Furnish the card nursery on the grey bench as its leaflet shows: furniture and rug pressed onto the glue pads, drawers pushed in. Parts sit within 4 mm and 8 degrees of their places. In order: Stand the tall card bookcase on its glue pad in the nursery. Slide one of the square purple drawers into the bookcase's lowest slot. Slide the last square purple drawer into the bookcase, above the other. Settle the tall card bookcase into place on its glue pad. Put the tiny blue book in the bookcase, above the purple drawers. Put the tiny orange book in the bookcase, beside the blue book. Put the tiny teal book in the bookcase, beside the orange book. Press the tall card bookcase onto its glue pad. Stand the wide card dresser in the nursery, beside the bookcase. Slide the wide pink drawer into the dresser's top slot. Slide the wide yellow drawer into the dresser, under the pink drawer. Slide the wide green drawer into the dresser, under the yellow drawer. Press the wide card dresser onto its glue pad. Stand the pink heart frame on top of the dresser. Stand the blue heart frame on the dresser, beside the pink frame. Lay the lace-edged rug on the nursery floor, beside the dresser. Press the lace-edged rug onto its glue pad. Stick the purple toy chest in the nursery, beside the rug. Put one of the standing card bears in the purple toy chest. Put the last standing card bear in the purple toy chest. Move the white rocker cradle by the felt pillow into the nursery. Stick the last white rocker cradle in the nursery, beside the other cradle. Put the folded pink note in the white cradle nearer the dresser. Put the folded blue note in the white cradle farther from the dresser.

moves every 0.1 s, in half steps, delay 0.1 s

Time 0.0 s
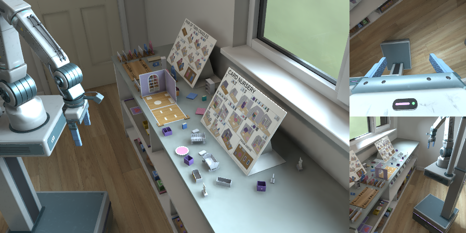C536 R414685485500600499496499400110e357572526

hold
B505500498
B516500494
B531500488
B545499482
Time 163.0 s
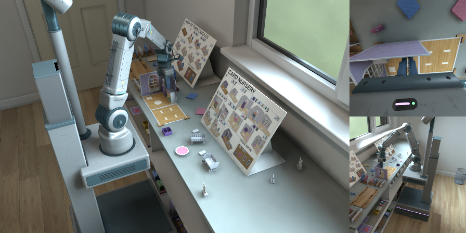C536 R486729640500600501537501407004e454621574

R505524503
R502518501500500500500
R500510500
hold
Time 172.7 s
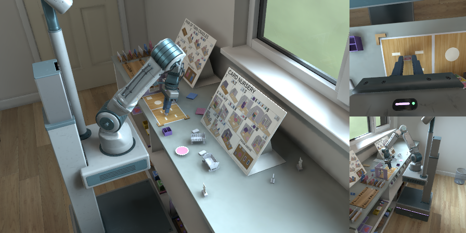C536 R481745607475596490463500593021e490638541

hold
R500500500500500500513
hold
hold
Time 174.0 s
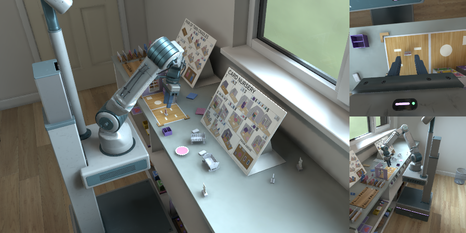C536 R483737608475596490463500593034e486635539

R500500500
R500500500500504500500
R500500500501518498500
R499500502501536498500
R498500504501554498500
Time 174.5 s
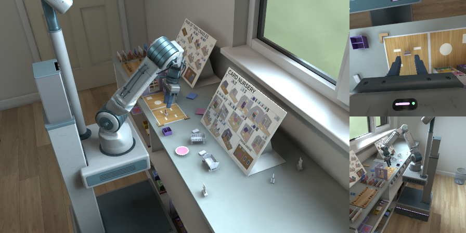C536 R483737608475597493472500596034e484633538

R498500504500566496500
R499498502498570495500
R501500503500570496500
R501500503500570496500
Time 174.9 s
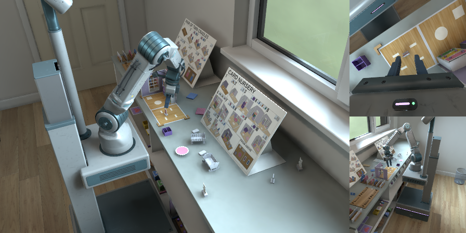C536 R482737609477597505520500598034e474626538

R499500502497570496500
R499500502497570496500
R501500503497570496490
R502498501497570496500
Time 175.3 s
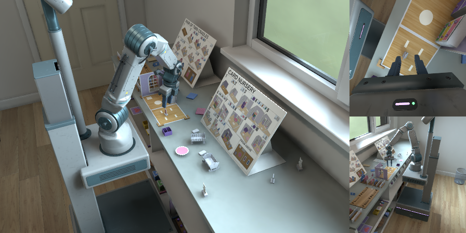C536 R483737609485598514567500574034e462620542

R502500501496570498500
R503500499495570497500
R503500499495570497500
R501500498496570498500
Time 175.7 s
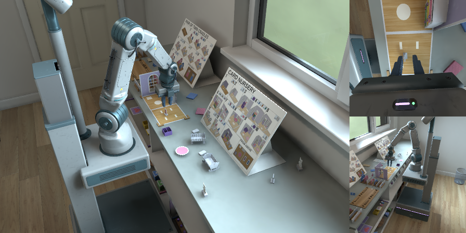C536 R483737609496599516597500523024e451616548

R502500496496568500500
R501498498496568500500
R499498497496566500500
R499500497496560500500
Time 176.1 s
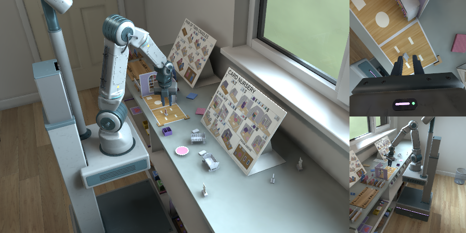C536 R483736609503599514598500479024e444615552

R501500498497554501500
R501500498497556501500
R498500495496564503500
R497500496496568503500
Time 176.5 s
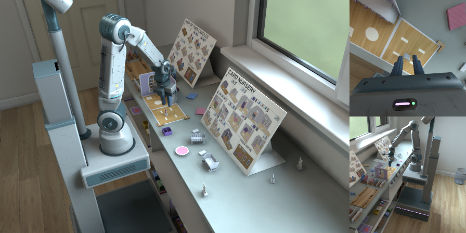C536 R483737608508599509579500439024e442614554

R499498497496570503500
R499498497498570504500
R499500497498572504500
R497500496498570504500
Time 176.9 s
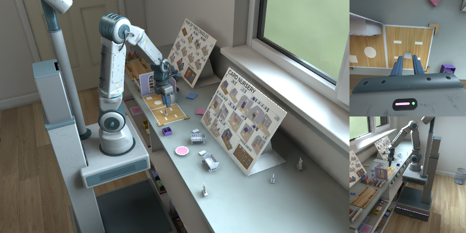C536 R483736608508600503532500405024e443615556

R496500498498570504500
R496500498500570504500
R496500498500570504500
R496498498501570503500
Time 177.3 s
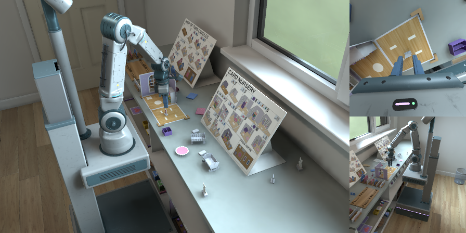C536 R482736607505600499486500401024e444615557

R496498498501570503500
R496500498503572504500
R498500499503570504500
R497500501504570502500
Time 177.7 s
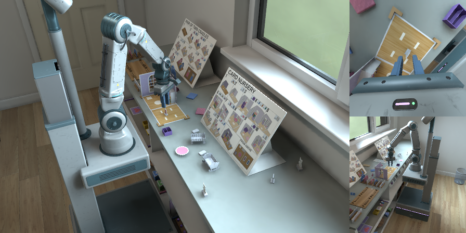C536 R481736607502600498437500422024e443615558

R497500501502568501500
R498500499502556501500
R498498499502540501500
R498498499502522501500
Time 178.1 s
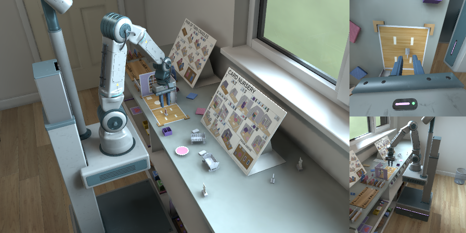C536 R481736607500600500410500457024e443615558

R500500500
hold
hold
R499520502
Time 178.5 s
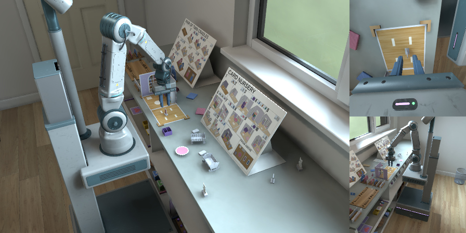C536 R481736607500600500407500463024e442615558

R501538503500498500500
R502538501e541510511
R500528500500498500500
hold
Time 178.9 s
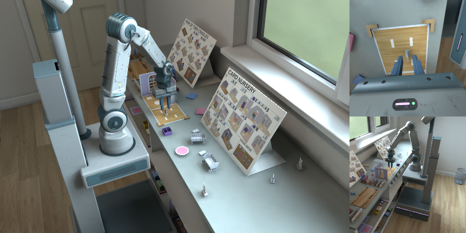C536 R481743607500600500407500462024e450617560

R500504500
R500500500
R500500500500500500496
hold
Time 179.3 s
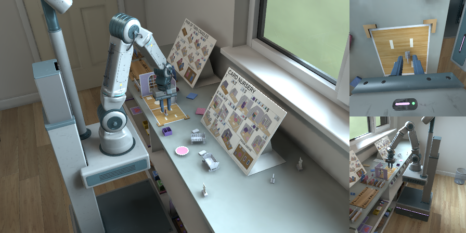C536 R481744607500600500408500462022e451617560

R500500500500500500496
R500500500
R500500500500500500496
hold
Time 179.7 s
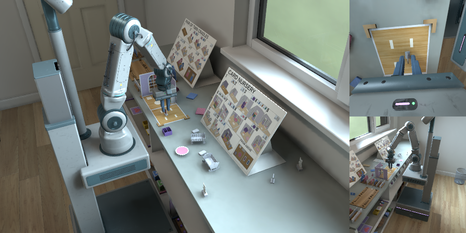C536 R481744607500600500408500462012e451617560

R500500500500500500497
hold
R500500500500500500497
hold
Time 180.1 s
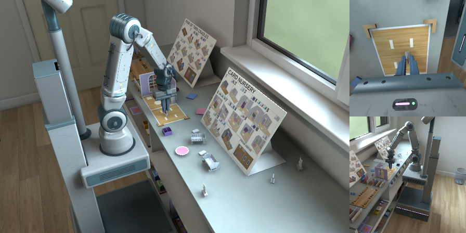C536 R481744607500600500408500462002e451617561

R500500500500500500497
hold
hold
R500500500500500500505
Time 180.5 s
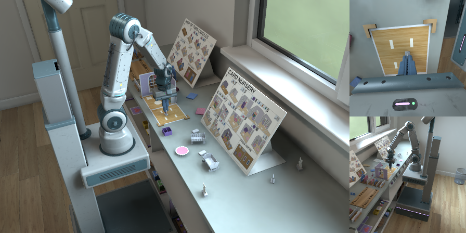C536 R481744607500600500408500462001e451617561

hold
hold
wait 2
R500478500
R502458501
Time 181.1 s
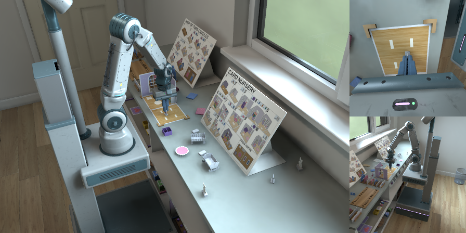C536 R481744607500600500408500462001e449616560

R502452510501500498500
R505456525502500496500
R509456545502500492500
R512456557503500490500
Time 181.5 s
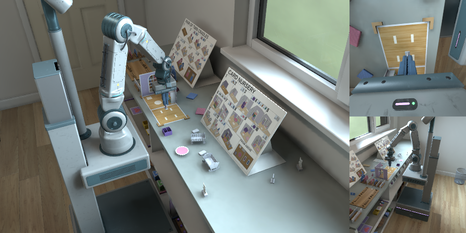C536 R482733611502600501408502462001e443615558

R513462560504500491500
R513468555504502491500
R514468563504502491500
R514470571504500491500
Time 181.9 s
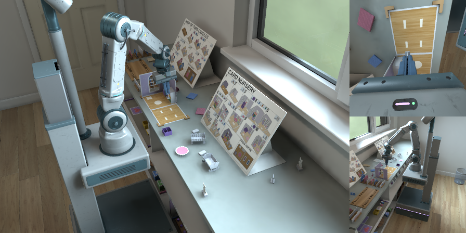C536 R484725624509599504408510463001e443615560

R513486564504500493500
R508504546
R504508524501500498500
hold
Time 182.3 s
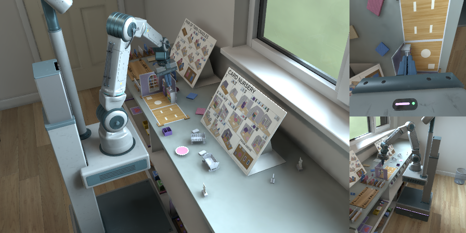C536 R486723636513599505408514463001e448617565

hold
hold
R508508502500498500500
R512516504500496500500
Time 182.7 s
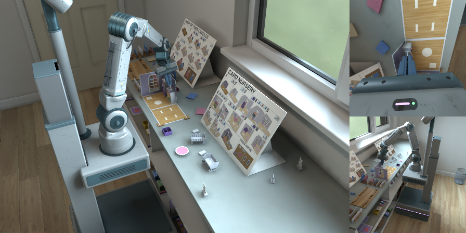C536 R486723636514599506408515463001e449617566

R510518503
R504514502
hold
hold
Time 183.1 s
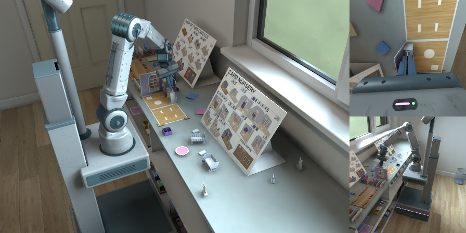C536 R488727637513599506409515461001e451618567

hold
R500500500500500500510
R500500500500500500507
hold
hold
